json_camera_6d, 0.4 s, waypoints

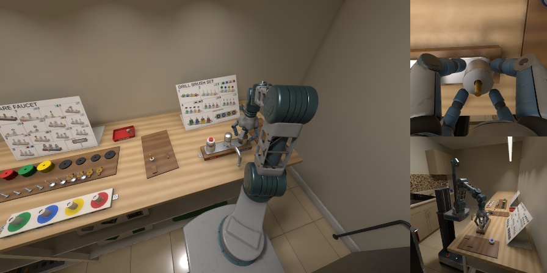R 223 -2 816, 0 68 73, 86 38 -35, 63, tips 0 -41 157, 40 0 157, 0 41 157, -40 0 157. Base. Head -16 47. Camera 683, 0 -68 -73
{"arm": {"position": [0.223, -0.002, 0.816], "rotation": [0.515, -0.627, 0.585, 0.857, 0.378, -0.350], "gripper": 0.063, "thumb": [0.000, -0.041, 0.157], "index": [0.040, 0.000, 0.157], "middle": [0.000, 0.041, 0.157], "ring": [-0.040, 0.000, 0.157]}, "base": [0.000, 0.000, 0.000], "head": [-0.279, 0.821]}

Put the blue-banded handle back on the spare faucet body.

{"arm": {"position": [0.227, -0.042, 0.785], "rotation": [0.474, -0.644, 0.600, 0.881, 0.348, -0.321], "gripper": 0.064, "thumb": [0.000, -0.042, 0.157], "index": [0.041, 0.000, 0.157], "middle": [0.000, 0.041, 0.157], "ring": [-0.041, 0.000, 0.157]}, "base": [0.000, 0.000, 0.000], "head": [-0.277, 0.820]}
